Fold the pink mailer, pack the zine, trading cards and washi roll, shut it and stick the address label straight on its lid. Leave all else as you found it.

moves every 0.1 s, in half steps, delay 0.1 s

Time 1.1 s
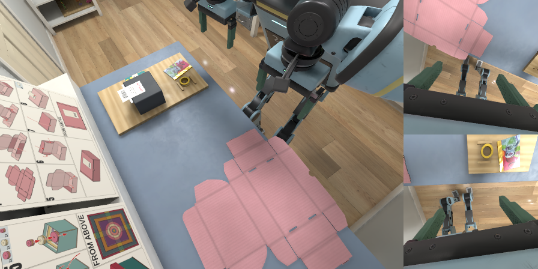C562 R505620403500600500432500574110e457588458 L539607327499600500432500574110e604569287

hold
R500494500e499506492 L500494500e483528490
R500480500e496510482 L500480502e457564482
R500470500e496504480 L500470500e445572485
R500470500e499498484 L498470498e456548496
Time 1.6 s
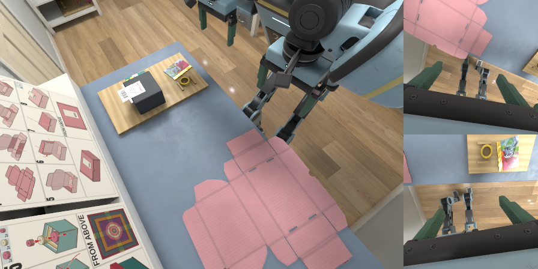C562 R505617403500600500432500574110e456590456 L539604327499600500432499574110e600575285

R500482500e499504486 L500484498e480520500
R500496500e499510490 L500498500
Re499510492
hold
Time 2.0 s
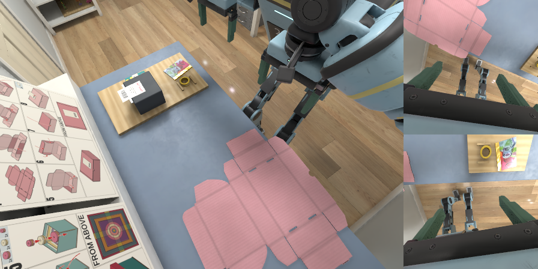C562 R505614403500600500432500573110e456590453 L539601327499600500432499573110e594582285

hold
hold
hold
L500500502502500500500
L501502508506500501500
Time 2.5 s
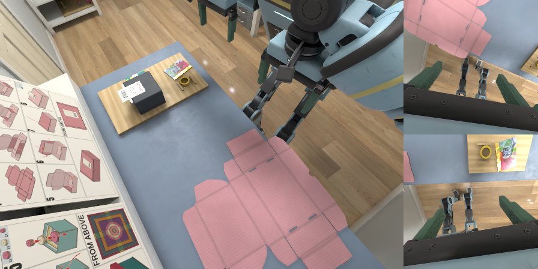C562 R505613403500600500432500573110e456591453 L539601327499600500432499574110e594582285

L501504512512498499500
L500506518516496499500
L500506522520496500500e509510495
L501504528526496498500e509510495
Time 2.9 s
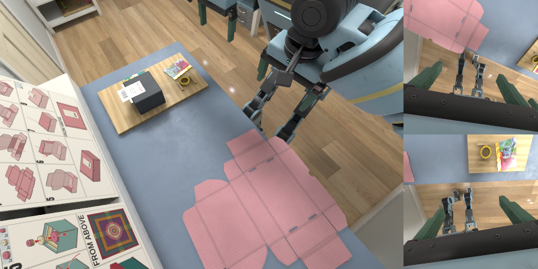C562 R505613403500600500432500573110e456591453 L539602330499600510431492572110e594584284

L503502532530494497500e511516493
L503500536534492497500e511518493
L502496540541490496500e515522491
L502488544545488496500e515526491
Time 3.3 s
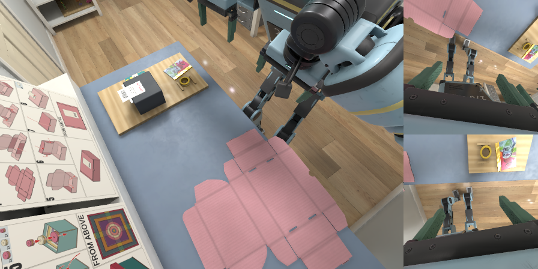C562 R505613403500600500432500573110e456591453 L539602336500596530428479566110e597587283

L500480544549486494500e515532491
L500472544553484491500e517534492
L498460540557480489500e521532492
L495450536562478486500e527534490
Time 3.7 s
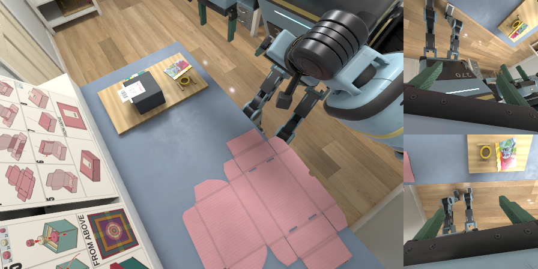C562 R505613403500600500432500573110e456591453 L540598346499578562421462547110e600593281

L492440525564476482500e525536492
L487432513566474480500e529538493
L480422500570472476500e533538493
L476418482573472473500e533538495
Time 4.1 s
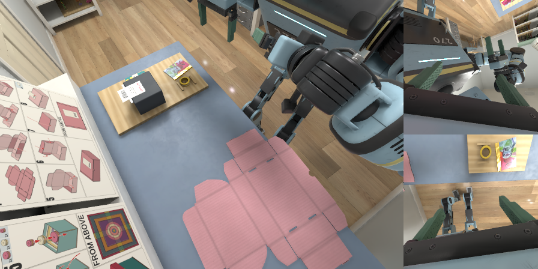C562 R505613403500600500432500573110e456591453 L537583352491535593409460506110e606601279

L467416461577470469500e532540497
L462418438580468465500e538540498
L458426416582470461500e538540500
L452438393582470459500e542536500
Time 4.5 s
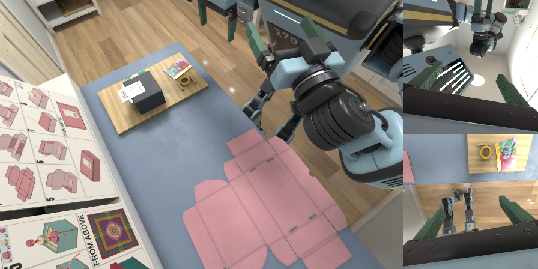C562 R505613403500600500432500573110e456591453 L530565341471483594405491469110e613609278

L450456371584470456500e542536502
L449478355587472452500e544536504
L450502341589472450500e546532506
L455530331589472450500e548528506
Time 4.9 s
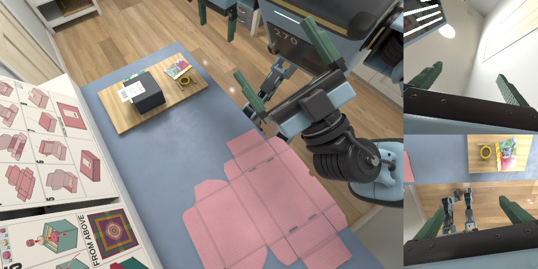C562 R505613403500600500432500573110e456591453 L519557312441447561420546462110e622616279

L462560328589472448500e545526508
L469584332587474448500e541522508
L480604344585474450500e537518507
L491620363579476451500
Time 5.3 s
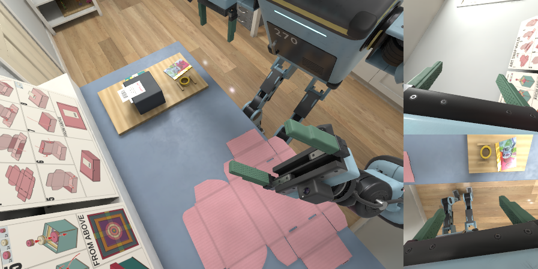C562 R505613403500600500432500573110e456591453 L512571275413452510451587496110e632621280

L499628381573478451500
L505626404565478450500e520506506
L511624425557480451500e510502503
L517616445549486452500e506502503
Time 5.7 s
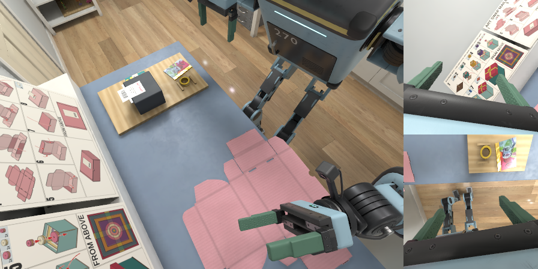C562 R505613403500600500432500573110e456591453 L512595253403485481479591536110e638622281

L519606464541490452500e500500500
L522592480534496453500e494494497
L523578494530500455500e490490495
L526566504526504456500e488488495
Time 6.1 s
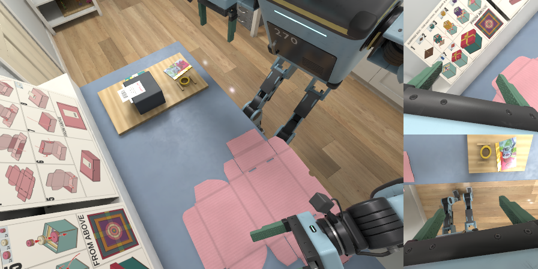C562 R505613403500600500432500573110e456591453 L516621244408532477509575565110e638622281

L527556515522510460500
L528546521522514462500
L530536527519516464500
L531526531517518465500
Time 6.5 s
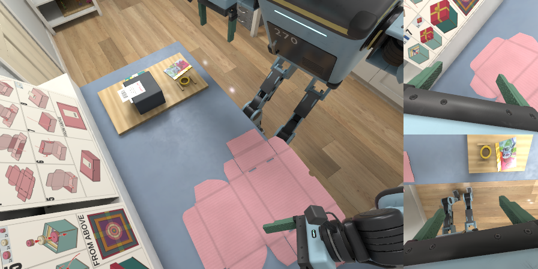C562 R505613403500600500432500573110e456591453 L521631247419558490532559574110e636620280

L533520535519520468500
L535512537519522472500
L535506537516524475500
L535502535516524477500
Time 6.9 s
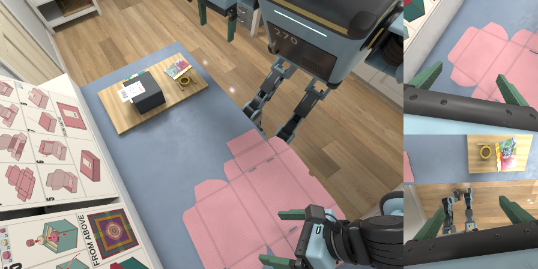C562 R505613403500600500432500573110e456591453 L528636255435575510555538574110e633617279

L535496533516522479500
L535494533514522481500
L533490531512522483500
L532488527511520485500
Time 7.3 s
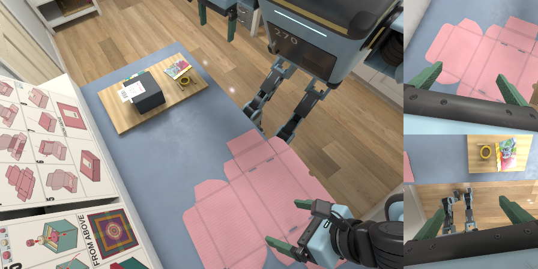C562 R505613403500600500432500573110e456591453 L536635262450582529572520566110e630614279

L528486523511520489500
L526488521511518491500e494488497
L524488518509516491500e496486498
L523488514509514493500
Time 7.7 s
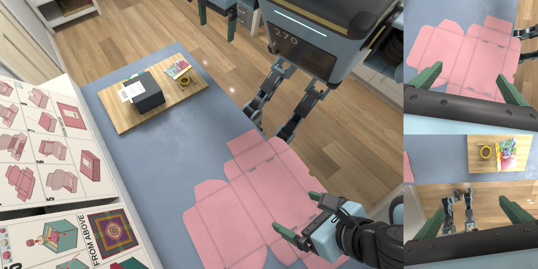C562 R505613403500600500432500573110e456591453 L543632268465583543583507555110e628612278

L517490512507512495500
L513490509504508496500
L509494507504506496500
L508496505
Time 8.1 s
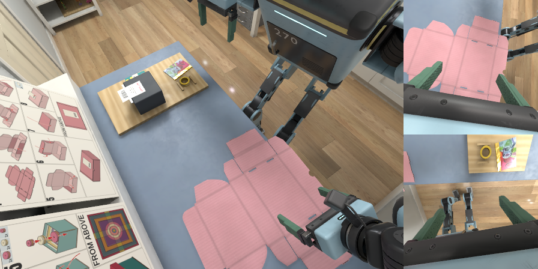C562 R505613403500600500432500573110e456591453 L547630270471582549587502549110e627611278

L502498502500502498500
L500500500500502500500
hold
hold
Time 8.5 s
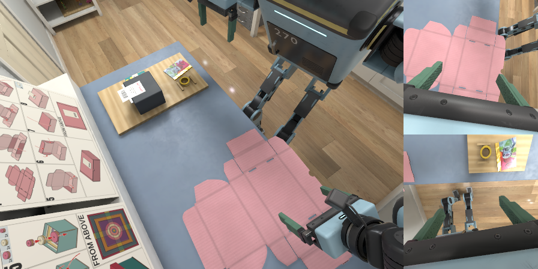C562 R505613403500600500432500573110e456591453 L548630271473582551589500546110e627611278

hold
R500500498
R503500492500496498500
R510498479500488496500e500494482
R515498465499480494500e505488466
R521498450499472492500e504488456
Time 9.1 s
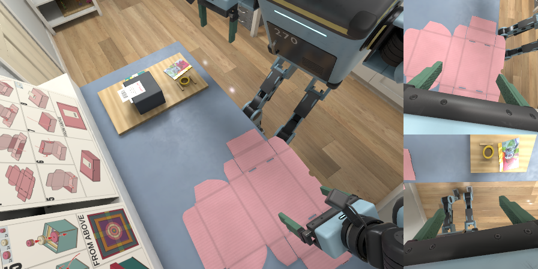C562 R506613400501600500429501571110e456590451 L547630271473582551588500547110e627611278

R528498436499466490500e508482440
R535498427499460492500e514478431
R542502419499456492500e519476421
R547508410497452492500e525470420
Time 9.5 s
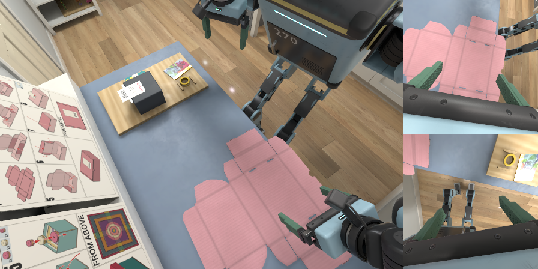C562 R512613387508600501414506551110e458587438 L547630271473582551589500547110e627611278

R549514406497450494500e532472417
R551518404494450497500e540472413
R553524404494450499500e546468418
R551530406494452501500e552470420
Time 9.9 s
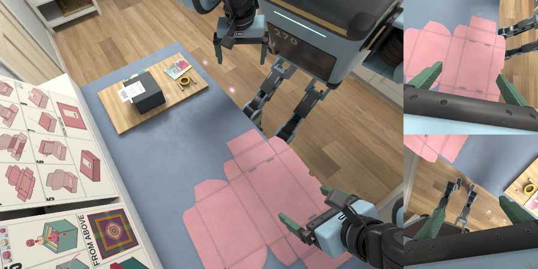C562 R523615367511599503402510515110e465580419 L547630271473582551588500547110e627611278

R547534410493452505500e557470425
R542536418491454509500e558472433
R535536425491458509500e557474443
R528534432493462509500e553480453
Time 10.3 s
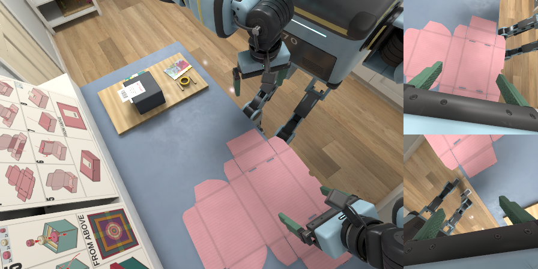C562 R533623347506600503402507479110e478574402 L548630271473582551589500547110e627611278

R521530442493468511500e550484458
R516524453493474511500e541486470
R511518465495480510500e532488479
R506512476495486506500e522496484
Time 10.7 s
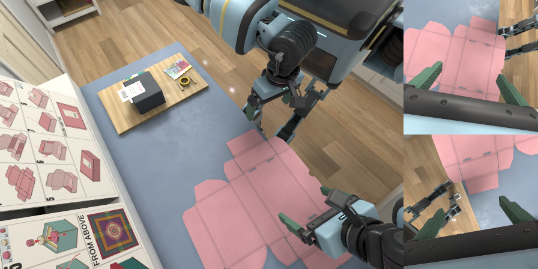C562 R538629334498600499411498455110e489570393 L548630271473582551589500547110e627611278

R503506488498492502500e509498495
hold
hold
hold
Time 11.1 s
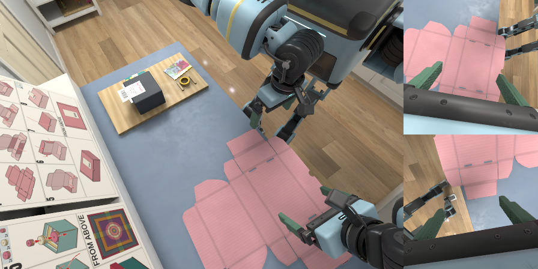C562 R539631331496600498414495449110e492569391 L547630271473582551588500547110e627611278

B505501498
B512503495
B515504494
B510503496
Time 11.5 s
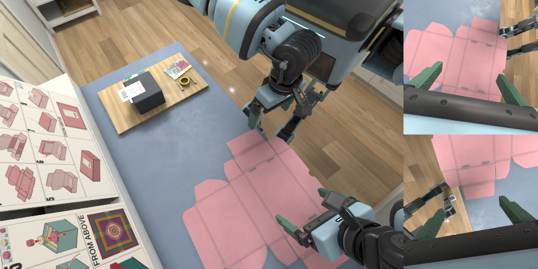C562 R537631329496600497414495450110e490569390 L545630269473582551589501546110e625611276

R500500500
hold
hold
hold
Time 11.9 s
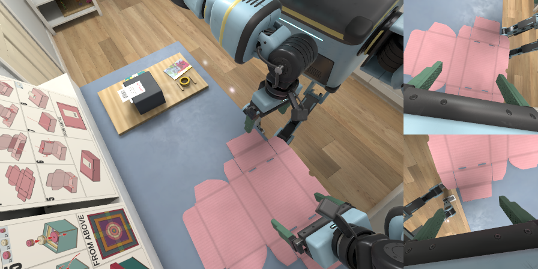C562 R535631328496600497413495450110e489569388 L543630268474582551589500545110e622611273

hold
hold
hold
hold
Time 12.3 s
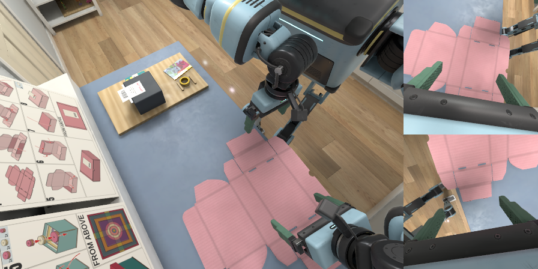C562 R535631328496600498413495450110e489569388 L543630268474582551589500545110e622611273

hold
L495536516500500500490
L489570531
L487584535
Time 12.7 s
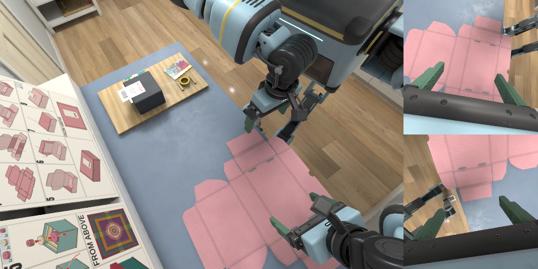C562 R535631328496600498413495450110e489569388 L542633269474582551589500545103e623612273

L487582533
L489582535
L489580537e507526507
L487582535
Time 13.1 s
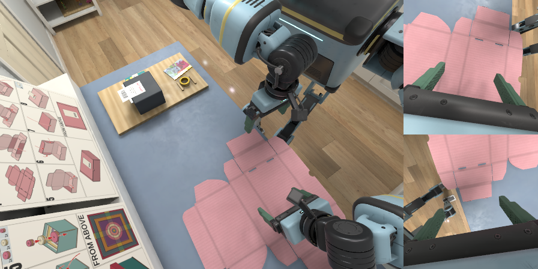C562 R535631328496600498413495450110e489569388 L539654277474582551589500545100e625621275

L489578533
L492558521
L497534506
L500522500
